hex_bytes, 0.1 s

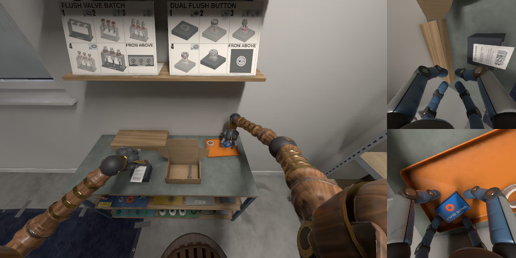R 308 893 739, 0 100 0, -50 0 86, 88, tips 0 -54 179, 54 0 178, 0 54 179, -54 0 178. L -380 681 463, -17 73 66, 58 62 -53, 32, tips 0 26 179, 25 0 178, 0 -26 179, -26 0 179. Base. Camera 916, 0 70 72, 100 0 0

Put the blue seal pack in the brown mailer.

8008008008008008009168008278007E58008018007D9801819800801800800800800800800D63800800800800800800800800800800800800800800800
